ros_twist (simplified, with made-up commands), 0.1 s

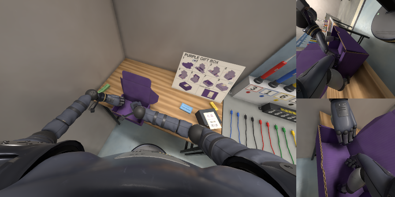R 416 132 17, 0 0 -100, 88 47 0, 68, tips 14 5 125, 21 89 125, 4 87 125, -13 91 121, -28 91 109. L 478 260 30, 50 -17 -85, 32 95 0, 12, tips 15 -35 121, 19 -62 124, 4 -62 123, -13 -65 121, -27 -68 109. Base. Head 5 59. Camera 116 5 722, 52 5 -86, 9 -100 0

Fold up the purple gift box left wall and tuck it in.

right_twist: {linear: {x: 0.000, y: 0.000, z: 0.000}, angular: {x: 0.00, y: 0.00, z: 0.00}}
right_gripper: {position: 0.070}
right_thumb: {thumb_x: 0.000, thumb_y: 0.000, thumb_z: 0.000}
right_index: {index_x: 0.000, index_y: 0.000, index_z: 0.000}
right_middle: {middle_x: 0.000, middle_y: 0.000, middle_z: 0.000}
right_ring: {ring_x: 0.000, ring_y: 0.000, ring_z: 0.000}
right_little: {little_x: 0.000, little_y: 0.000, little_z: 0.000}
left_twist: {linear: {x: 0.010, y: -0.004, z: 0.018}, angular: {x: -0.21, y: -0.90, z: -0.02}}
left_gripper: {position: 0.011}
left_thumb: {thumb_x: 0.000, thumb_y: 0.000, thumb_z: 0.000}
left_index: {index_x: 0.000, index_y: 0.000, index_z: 0.000}
left_middle: {middle_x: 0.000, middle_y: 0.000, middle_z: 0.000}
left_ring: {ring_x: 0.000, ring_y: 0.000, ring_z: 0.000}
left_little: {little_x: 0.000, little_y: 0.000, little_z: 0.000}
cmd_vel: {linear: {x: 0.000, y: 0.000}, angular: {z: 0.00}}
head: {pan: 0.00, tilt: 0.00}
